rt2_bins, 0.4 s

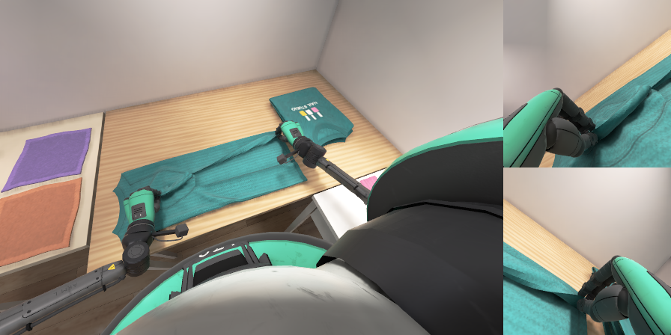R 510 -311 34, 59 1 -81, 81 0 59, 0, tips 15 38 125, 20 54 126, 4 52 127, -13 47 122, -28 49 110. L 391 192 43, 60 1 -80, -80 -1 -60, 0, tips 14 -37 125, 21 -50 126, 4 -49 126, -12 -48 121, -27 -49 109. Base. Head -20 56. Camera 86 -24 572, 49 -19 -85, -34 -94 2

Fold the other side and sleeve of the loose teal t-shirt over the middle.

0 128 128 128 128 131 128 255 128 128 128 128 128 128 128 128 128 128 128 128 128 128 128 128 128 127 128 129 128 255 128 128 128 128 128 128 128 128 128 128 128 128 128 128 128 128 128 128 128 128
